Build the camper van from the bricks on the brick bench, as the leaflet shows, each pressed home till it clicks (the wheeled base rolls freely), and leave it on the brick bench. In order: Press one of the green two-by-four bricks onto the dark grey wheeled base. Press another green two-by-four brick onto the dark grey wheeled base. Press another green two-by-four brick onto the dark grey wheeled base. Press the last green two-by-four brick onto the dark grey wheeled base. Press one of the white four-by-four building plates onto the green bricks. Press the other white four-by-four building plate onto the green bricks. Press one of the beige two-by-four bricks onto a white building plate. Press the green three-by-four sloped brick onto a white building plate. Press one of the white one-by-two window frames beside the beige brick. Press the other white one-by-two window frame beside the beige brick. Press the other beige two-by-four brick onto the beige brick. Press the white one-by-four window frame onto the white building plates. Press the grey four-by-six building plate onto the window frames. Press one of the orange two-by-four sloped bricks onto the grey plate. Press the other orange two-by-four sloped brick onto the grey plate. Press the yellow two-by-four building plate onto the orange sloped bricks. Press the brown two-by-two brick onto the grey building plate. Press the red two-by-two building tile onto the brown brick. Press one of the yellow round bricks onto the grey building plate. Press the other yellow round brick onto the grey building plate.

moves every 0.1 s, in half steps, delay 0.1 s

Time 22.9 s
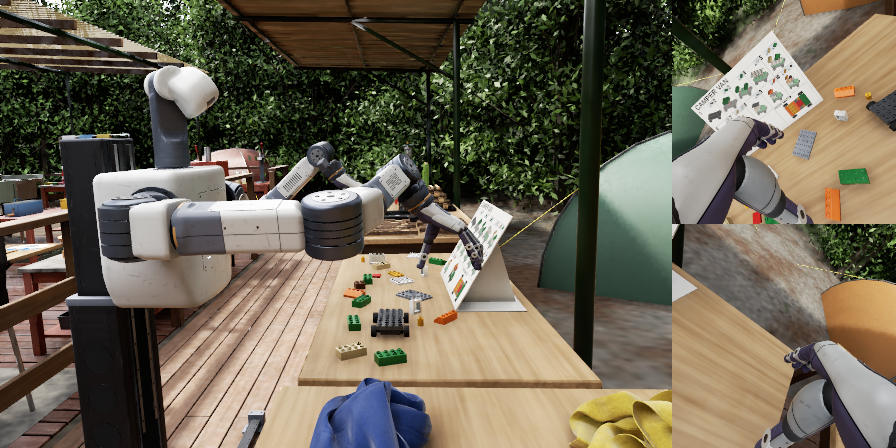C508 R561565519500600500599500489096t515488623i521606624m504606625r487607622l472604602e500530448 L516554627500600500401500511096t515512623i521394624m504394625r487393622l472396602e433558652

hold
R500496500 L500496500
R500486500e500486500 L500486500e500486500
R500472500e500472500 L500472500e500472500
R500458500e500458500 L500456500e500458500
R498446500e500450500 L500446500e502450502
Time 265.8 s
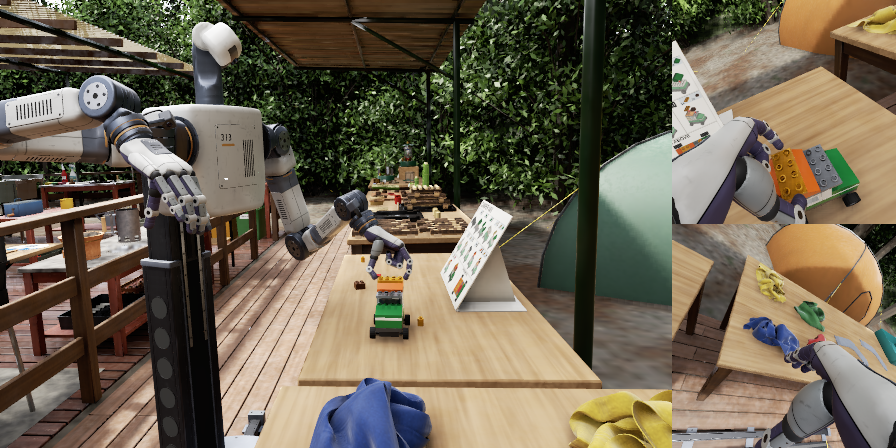C508 R437527449500600500588500453096t515488623i521606624m504606625r487607622l472604602e336489477 L534582566495593464401501516047t518495621i516409623m506456564r490458557l478459552e474575652

L496468534504494500500t498514500i500489499r500501506l500500504e510492516
L489486566508490500500t499505499m500500505l500500502e491488546
L481502596512486500500r500500504l500500502
L476516618514484500500t499500500
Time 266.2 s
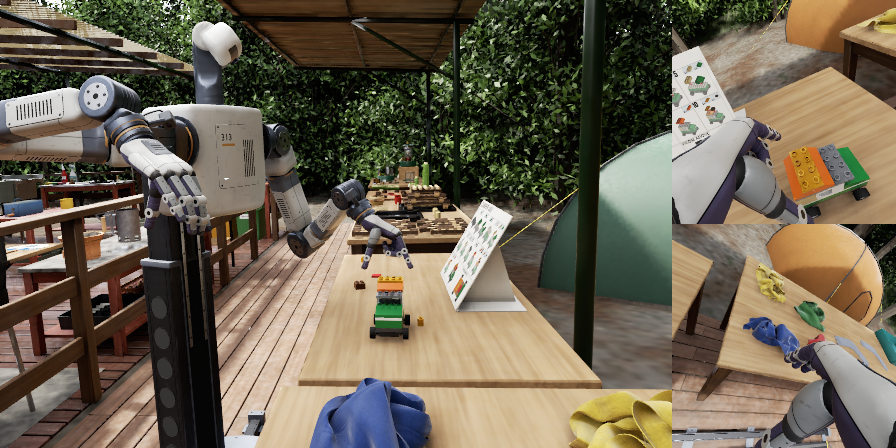C508 R437528448500600500588500453096t515488623i521606624m504606625r487607622l472604602e336489477 L532577574497594467401501512071t516512623i516395624m506457573r490459563l478460556e475573655

L476526632514482500500r500500502
L476530634516480500500m500500501l500500502
L476530634516480500500
L476528634516480500500l501500501
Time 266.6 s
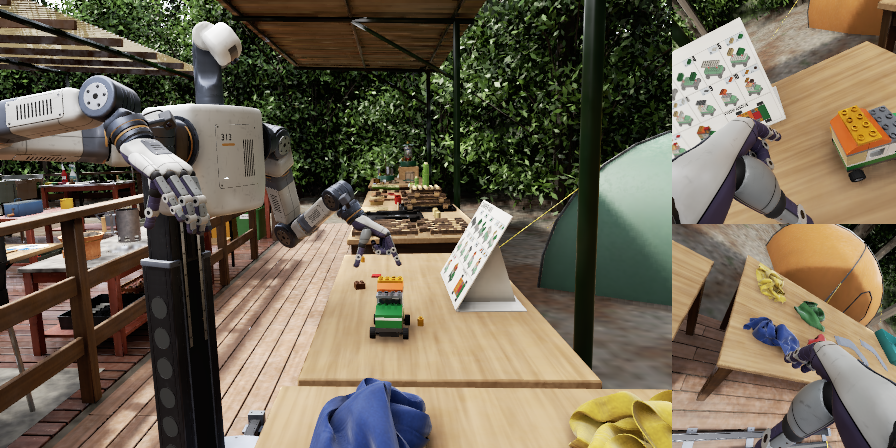C508 R437528449500600500588500453096t515488623i521606624m504606625r487607622l472604602e335489478 L528581599500597476400500500071t515512623i516395624m506457574r490460566l478460558e463568674

L476528634516480502500l501500501e415432587
L476528634516480502500e415428575
L476528632516480502500
L476530632516482502500
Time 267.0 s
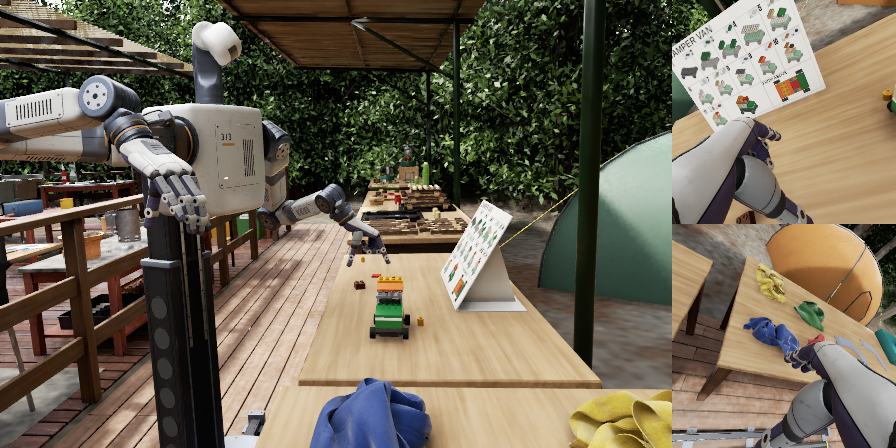C508 R437528449500600500588500453096t515488623i521606624m504606625r487607622l472604602e335488478 L523587625502599486401500486071t515512623i516395624m506457574r490459566l479461560e446555691

L476530630516482504500
L478528626516482504500
L480524614514482504500
L485518588510486502500e446472499
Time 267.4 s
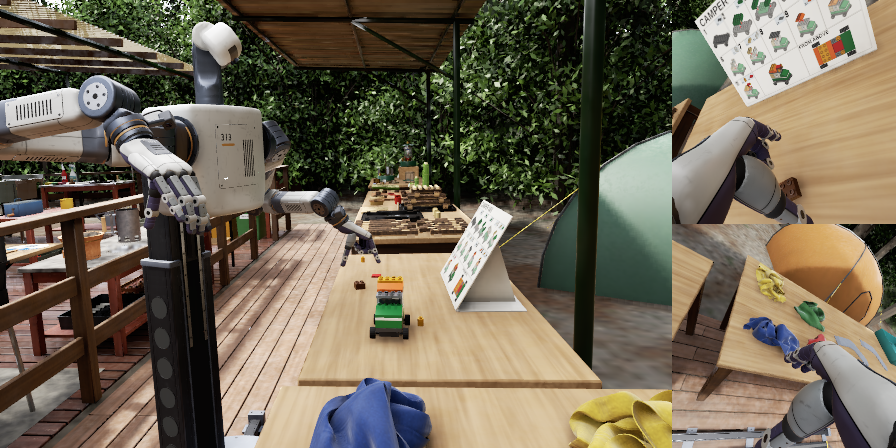C508 R437528449500600500588500453096t515488623i521606624m504606625r487607622l472604602e335489478 L518592650501600496403500475071t515512623i516395624m506457574r490459566l479460560e429542698

L489514560508492502500e456494485
L494508530504496500500
L498504512502498500500
hold
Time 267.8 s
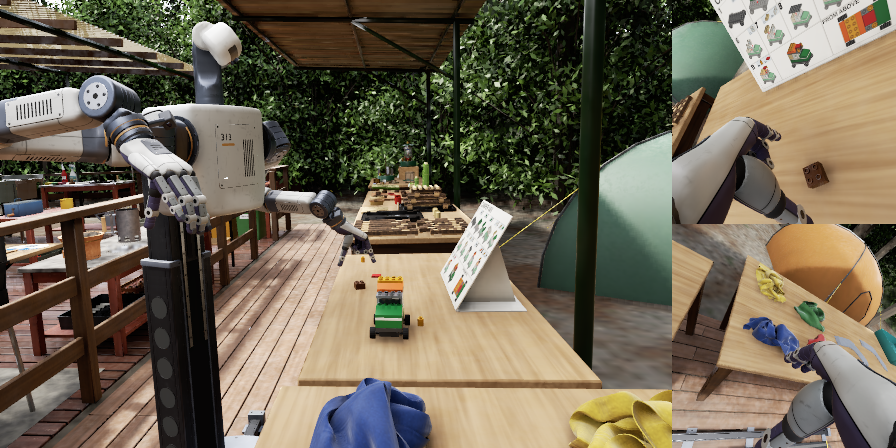C508 R437528449500600500588500453096t515488623i521606624m504606625r487607622l472604602e336489478 L516594661500600500405500470071t515512623i516395624m506457574r490459566l479460560e421539696

hold
L500500498
hold
Li502499500m499499511
Li505499500m498485535
